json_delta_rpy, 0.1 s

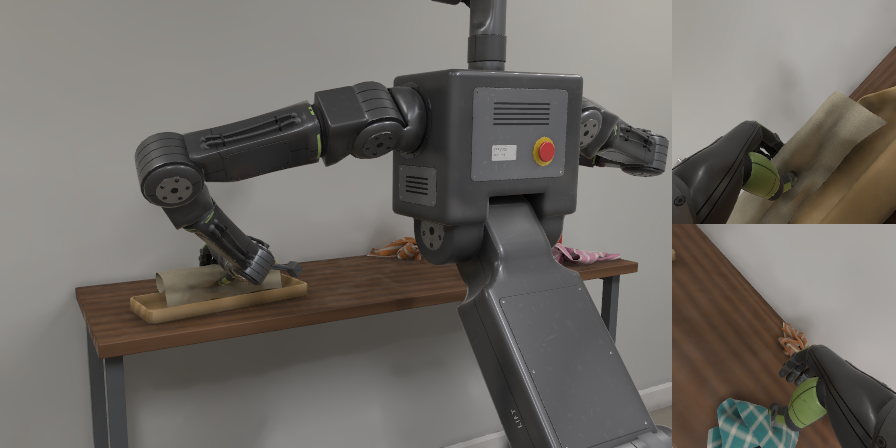R 407 -280 139, -1 0 -100, 97 26 -1, 40, tips 15 19 124, 21 74 125, 4 74 125, -13 75 122, -28 77 109. L 462 345 58, 71 16 -68, -70 15 -70, 13, tips 17 -30 124, 21 -59 125, 5 -58 124, -13 -58 122, -28 -59 110. Base. Camera -835 729 376, 88 -45 -16, -46 -89 0

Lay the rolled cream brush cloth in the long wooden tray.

{"left": {"position": {"x": -1.6, "y": -0.2, "z": -0.8}, "rotation": {"roll": -0.2, "pitch": 1.2, "yaw": 0.0}, "grip": 0.00}}
